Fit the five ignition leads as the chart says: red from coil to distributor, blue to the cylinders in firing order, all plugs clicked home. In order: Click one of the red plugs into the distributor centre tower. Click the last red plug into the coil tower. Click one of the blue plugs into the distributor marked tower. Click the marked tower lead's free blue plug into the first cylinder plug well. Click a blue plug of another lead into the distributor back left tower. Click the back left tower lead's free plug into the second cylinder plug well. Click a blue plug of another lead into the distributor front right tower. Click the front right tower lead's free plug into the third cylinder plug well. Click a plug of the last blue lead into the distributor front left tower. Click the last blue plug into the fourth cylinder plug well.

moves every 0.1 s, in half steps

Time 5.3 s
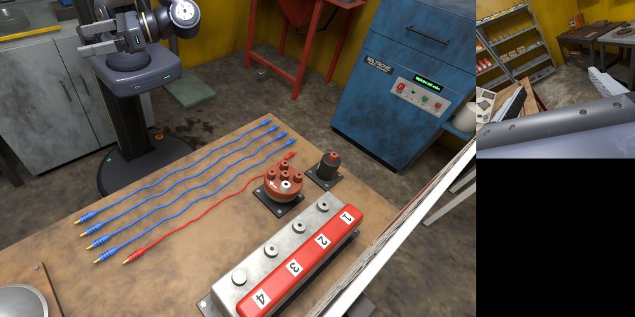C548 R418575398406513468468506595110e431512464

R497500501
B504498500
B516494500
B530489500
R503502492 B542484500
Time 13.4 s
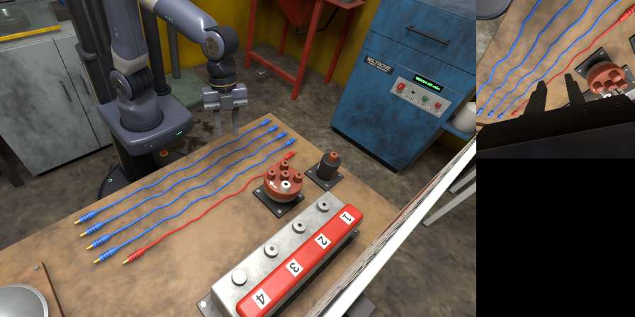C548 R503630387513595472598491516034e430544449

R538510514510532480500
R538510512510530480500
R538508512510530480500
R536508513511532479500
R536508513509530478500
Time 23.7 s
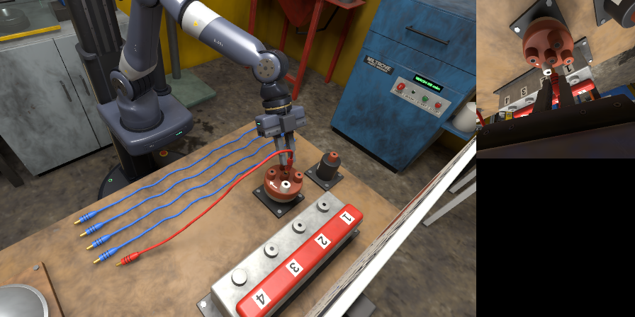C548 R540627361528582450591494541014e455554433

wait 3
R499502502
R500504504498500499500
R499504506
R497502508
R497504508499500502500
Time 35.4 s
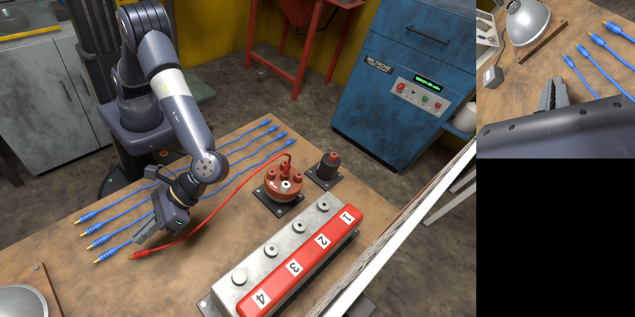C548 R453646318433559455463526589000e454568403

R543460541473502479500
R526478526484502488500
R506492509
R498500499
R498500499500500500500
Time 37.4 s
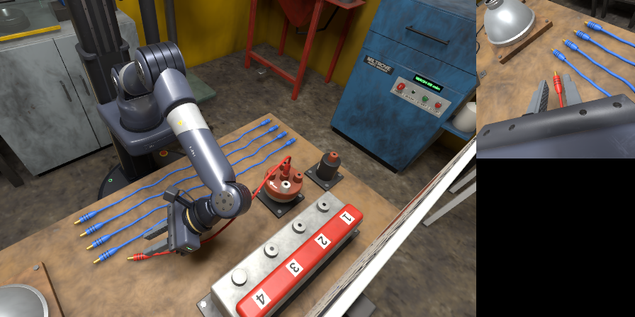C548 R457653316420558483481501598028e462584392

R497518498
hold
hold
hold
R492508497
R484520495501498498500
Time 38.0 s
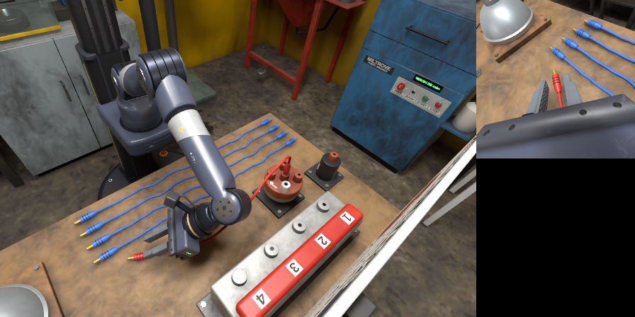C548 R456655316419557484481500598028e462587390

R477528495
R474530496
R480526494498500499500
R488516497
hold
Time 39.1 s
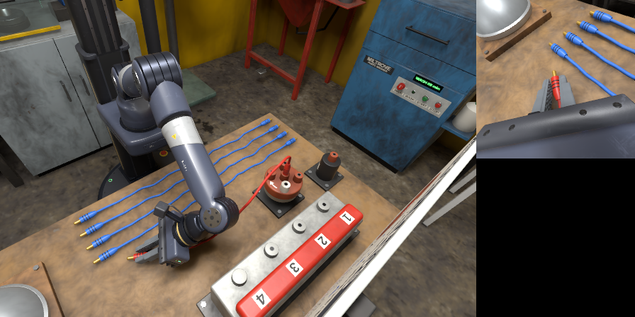C548 R451662314420558483480500598015e460588388

hold
hold
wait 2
R501480503498500499500
R502460504497500498500
R508450510489500495500
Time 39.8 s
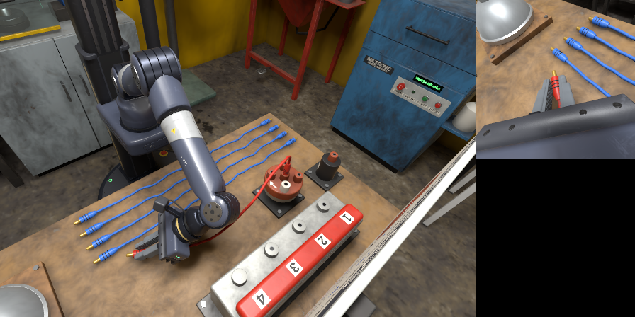C548 R451657315421558482480503598014e460586389

R514450516480500494500
R521452523473498490500
R529452530468498487500
R539454536466498483500
R546458543467500481500
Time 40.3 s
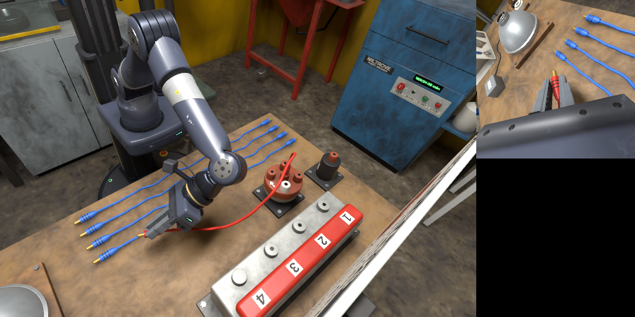C548 R460644322428559464480532592014e458571402

R550464548470500481500
R555466551471500479500
R560466554472500477500
R565468558473498476500
R569472562474498474500
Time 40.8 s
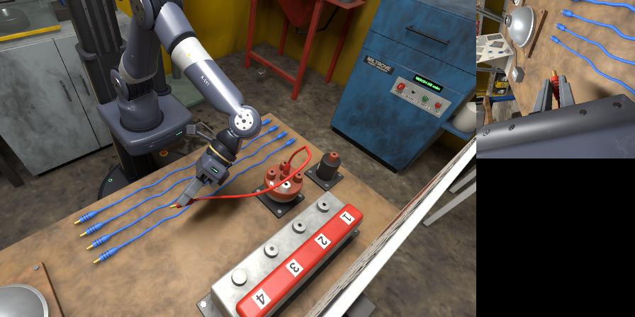C548 R477635337442561446489560579014e458561418

R572474562478500472500
R575476561479500470500
R577478562481500469500
R580478564482500468500
R583480564484502466500
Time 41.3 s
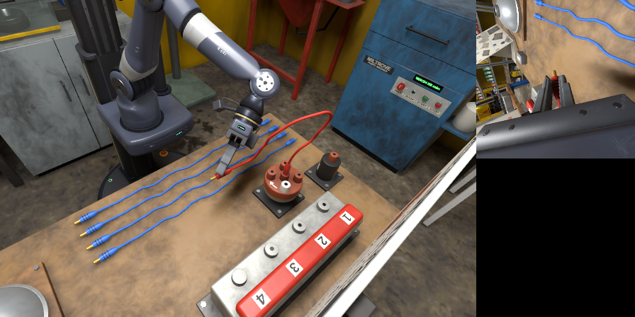C548 R499629355460564434510575566014e458555432

R584482562486502465500
R585484560488500466500
R586486559491500466500
R586488554495502464500
R589490551497502463500
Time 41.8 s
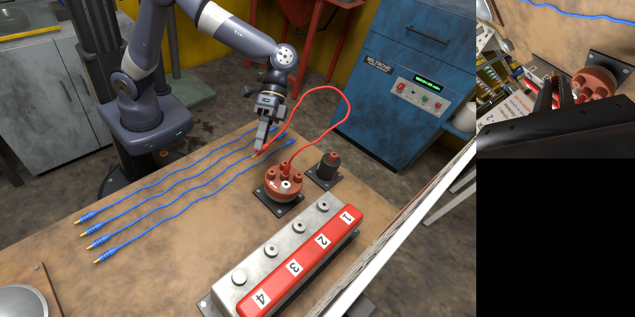C548 R524625371481567428536573559014e461555440

R588492548497502463500
R587494543500504462500
R585494537505504463500
R584496532506504464500
R583498526509504463500
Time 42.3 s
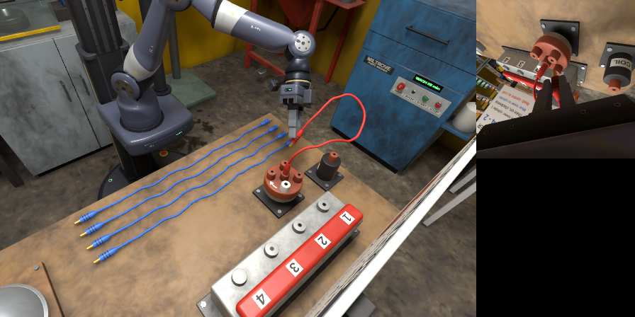C548 R548624382503572431561554558014e468558443

R579502521511504464500
R574502518512504465500
R570504513516506467500
R564504507519506470500
R556506502522508469500
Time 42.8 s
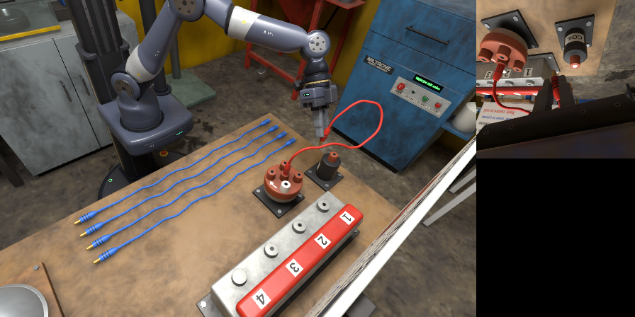C548 R568626385522578441577524560014e475563442

R548508499523508472500
R538510496520508475500
R530514493516506482500
R521514489512504489500
R515514488
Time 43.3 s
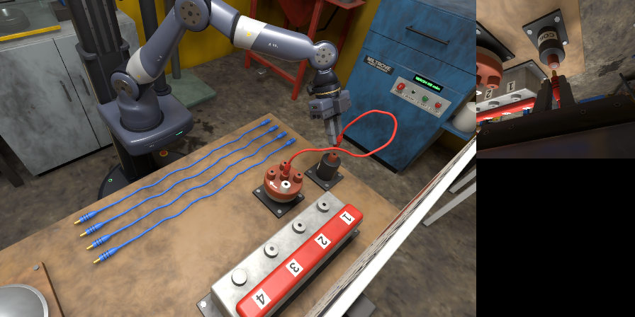C548 R578630383532581452582501557014e479568437

R505506492
hold
hold
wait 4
R496496500
hold
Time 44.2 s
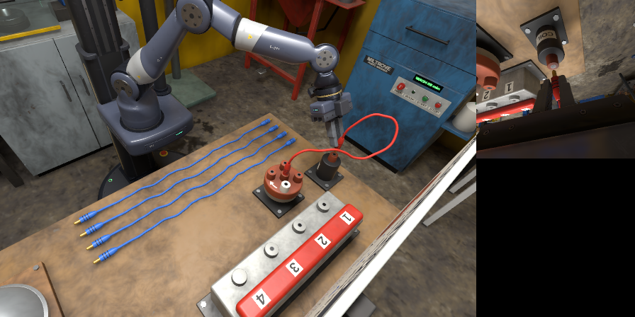C548 R578630383532581452582501557014e480569437

hold
hold
R497500501499500497500
hold
R497500501
R498504499501500498500
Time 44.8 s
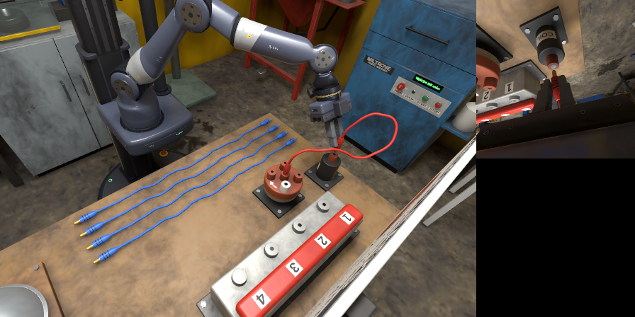C548 R578631383533581451582500557014e479568437

R498508499
R497510501
R497510501
R497510501
R497510501
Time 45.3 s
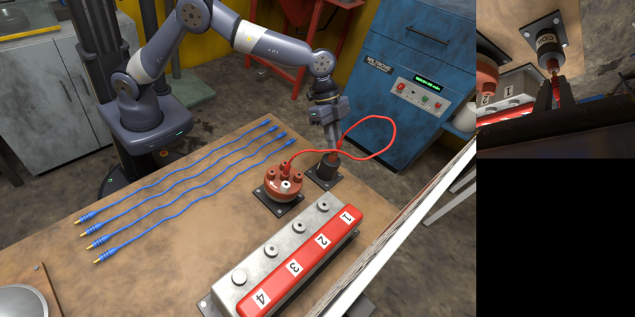C548 R578634383534581452582500557014e480569437

R496508500
R496510500
R496514500
R496518500
R496514500
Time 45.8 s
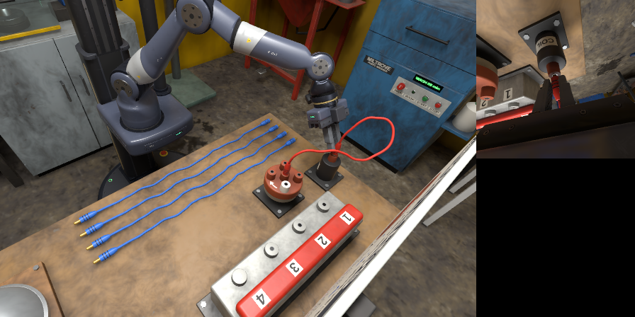C548 R578636383535580451582499557014e480569437

R496518500
R496522500
R496526500
R496528500
R496528500
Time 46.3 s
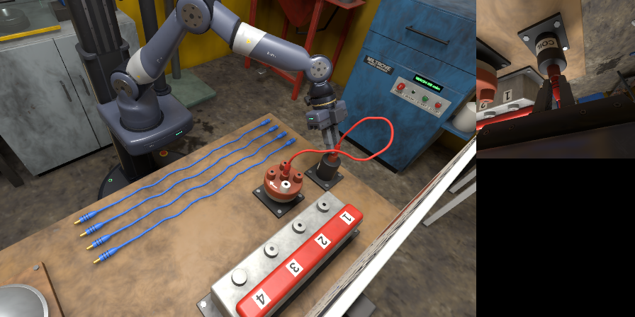C548 R578637383535579451582499557014e480569437

R496532500
R498500499502500501500
R498500499502500504500
hold
hold
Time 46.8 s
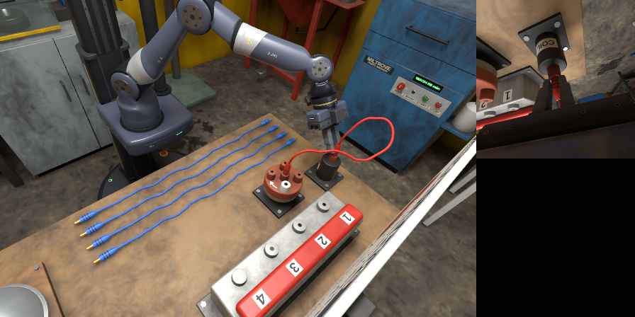C548 R578637383534580451582500557014e480569437

hold
hold
hold
R496500500502500501514
hold
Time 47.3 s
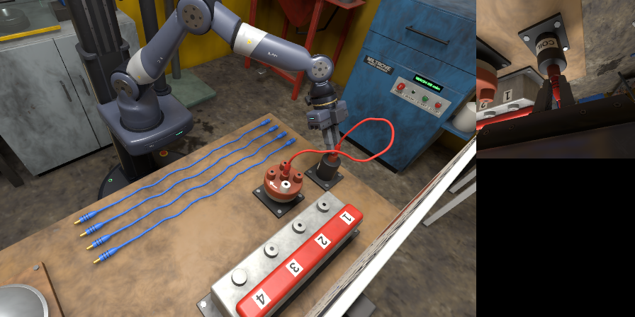C548 R578637383534580451582500557019e480569437

R496500500502500501500
hold
hold
R497498501
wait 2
R488494511
R481488523
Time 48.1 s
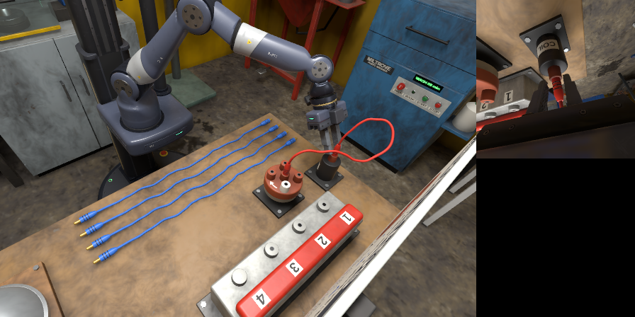C548 R578637384534581452582500557028e480568437

R477484528
R477488528501502498500
R476490527503504495500
R477492526509506489500
R475494525515510483500
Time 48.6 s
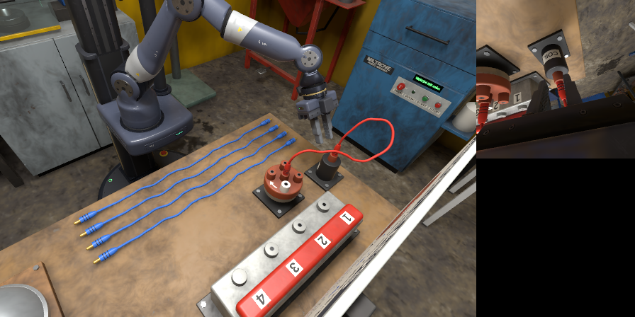C548 R572635391536581453583494555028e473562441

R476494523519514477500
R476494523521516473500
R477496521523516474500
R479496518527516477500
R479496518528516478500
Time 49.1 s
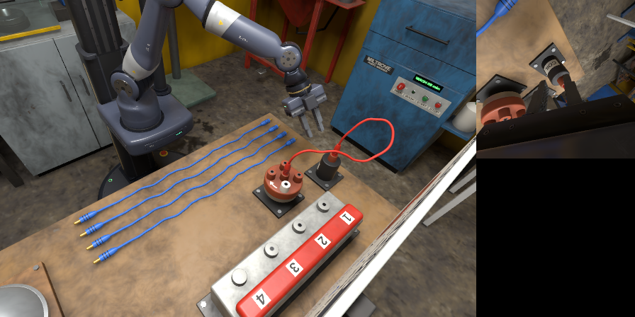C548 R566634397549579464585465539028e463556442

R479498518527514479500
R479500515529514480500
R480500513531514481500
R483502513530512483500
R483502513531512484500
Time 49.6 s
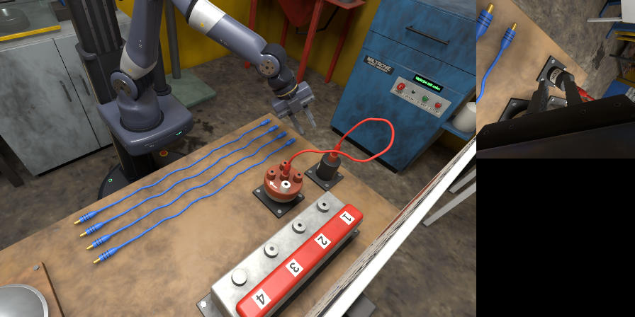C548 R562634402560577479580442514028e456552442

R483502513533512485500
R484502511534512488500
R484504511534512488500
R484506511534512491500
R486506510536512492500
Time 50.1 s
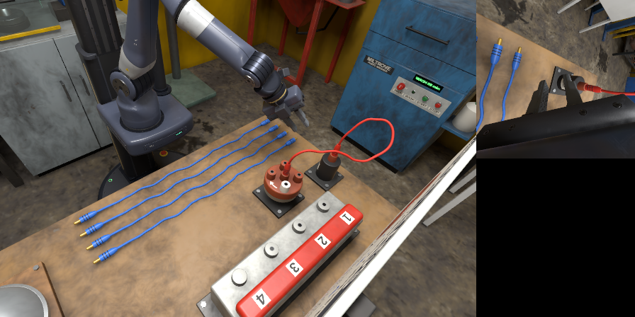C548 R557636405567574495573433485028e452551440

R487506509536510492500
R486508510536510495500
R487510509537510497500
R487510509537508497500
R490512508536508499500
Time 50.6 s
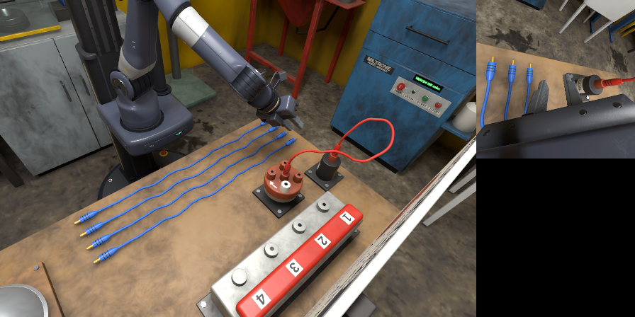C548 R554639408571569514567440456028e452552436

R490512508537508502500
R492514509537506505500
R493516507537506505500
R495518508536506506500
R496520507536506506500
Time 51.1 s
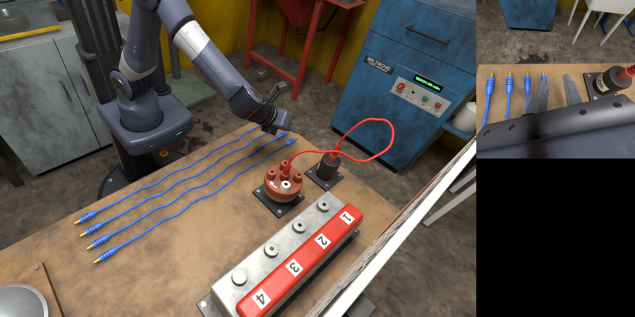C548 R553643410570564533565463434028e457555430

R497522508535504508500
R499524509535504512500
R500526507534504514500
R503530507532502513500
R505530508522502509500
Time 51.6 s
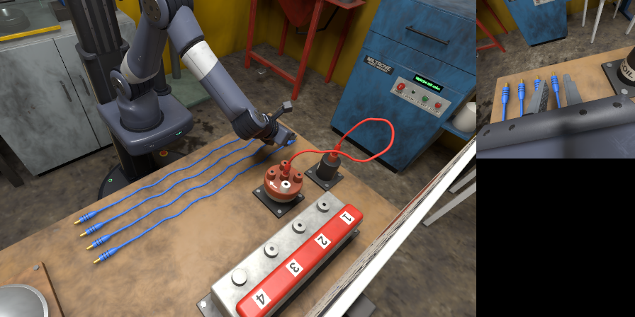C548 R553651412565558550564494424028e464562422

R505528508513502506500
R503516507506500501500
hold
R497498501500500500500
hold
R499500502
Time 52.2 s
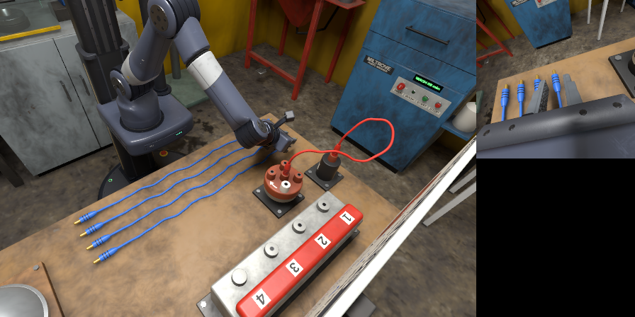C548 R554655413563556553564500423028e467565420

R503508507
R508520514499500502500
R513530520
R515534521497500501500
R511526516
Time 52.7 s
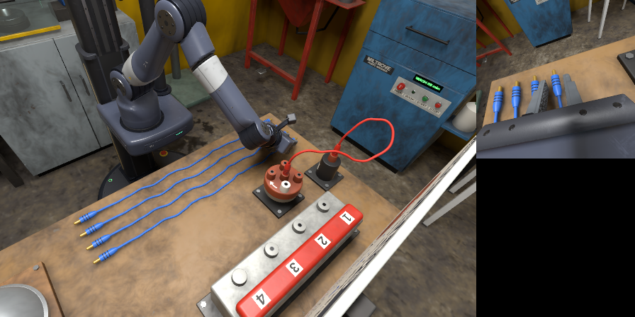C548 R557661417563557553564500423028e471568420

R506516509
hold
hold
hold
R497498501500500500472
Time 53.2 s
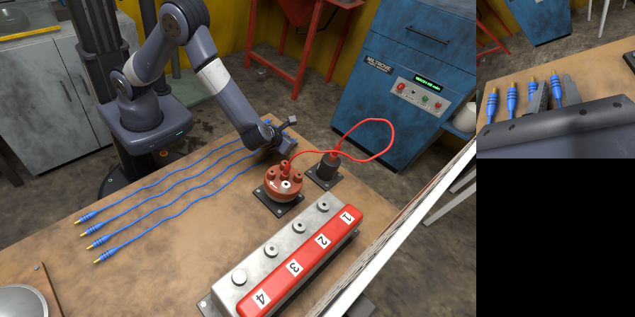C548 R558663418563557552564500423028e473569420

hold
hold
hold
hold
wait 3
R498478499
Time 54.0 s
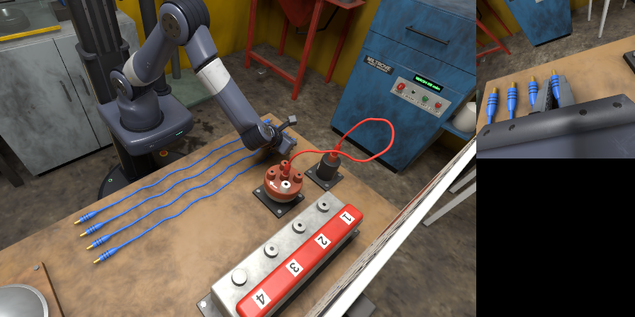C548 R558663418563558552564500423014e473569420

R497458498497498498500
R493450496490494494500
R493450493484490488500
R489450488479488484500
R485452486476486482500
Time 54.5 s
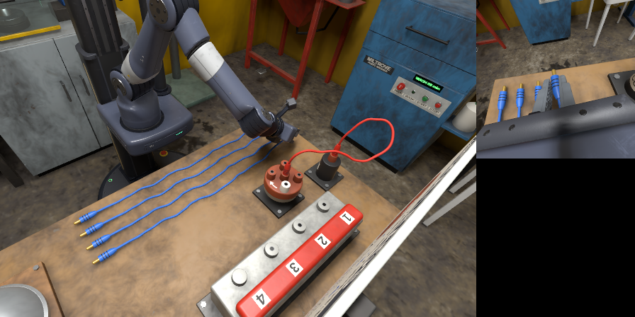C548 R556650416564559549569483430014e466563424

R483456482474486481500
R481460478471484482500
R477462473471484482500
R476462471471484482500
R473466469470484484500
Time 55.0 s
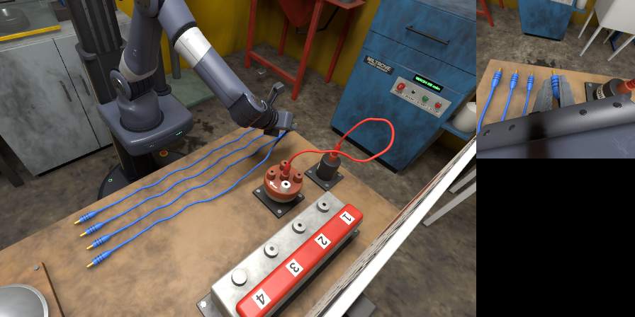C548 R551639409567560543573454449014e458557426

R471470468472484485500
R472470466472484485500
R470472465469484485500
R468474464468484487500
R468476461470484488500
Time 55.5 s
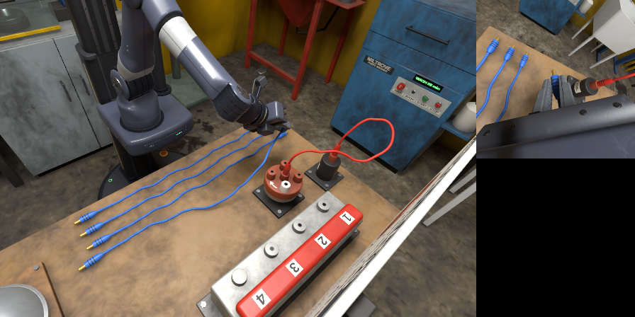C548 R543632399569562536571434477014e450553428

R471478460470482488500
R469478459470482488500
R469480459471484489500
R470482458469484490500
R470484458468482491500
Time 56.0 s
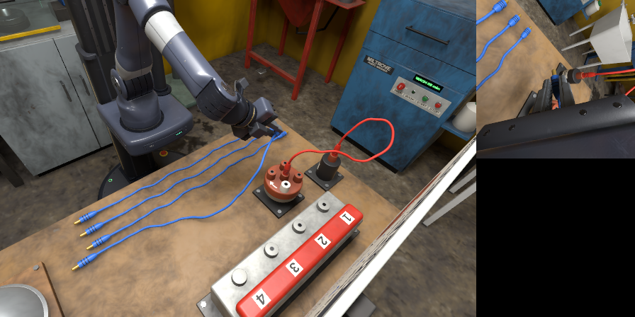C548 R535627388570565529565425510014e445552428

R472484459469482493500
R472486459469482493500
R474486458469482493500
R476486459470480495500
R477488457470480495500
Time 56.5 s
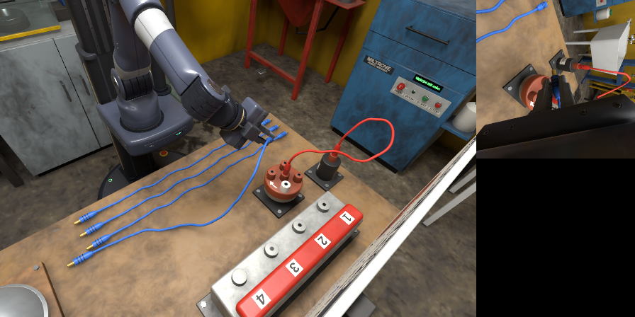C548 R528623376569568523556429543014e442551426

R479490458468480494500
R482492461469480497500
R487494461469480497500
R489494460469480497500
R492494464469480500500
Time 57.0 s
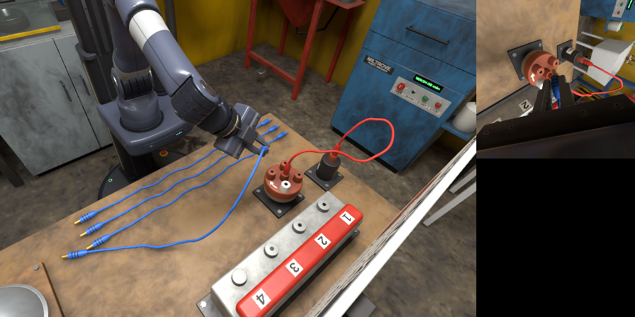C548 R524622365568572516543444571014e441552423

R498496466469480500500
R501500468469478500500
R505500470471478501500
R511500471471478501500
R515504476472478504500
